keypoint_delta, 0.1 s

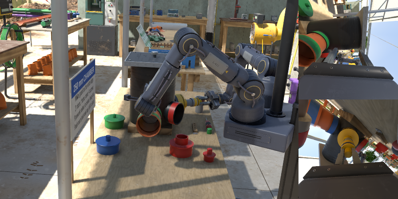R 330 645 2042, -89 -1 -45, 34 64 -69, 22. L 22 465 1597, 8 0 100, 17 -98 -1, 69. Base. Camera 1420, 1 30 95, 100 -4 0

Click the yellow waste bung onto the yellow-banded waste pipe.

R484499491507514486492485516 L500500500 B500500500
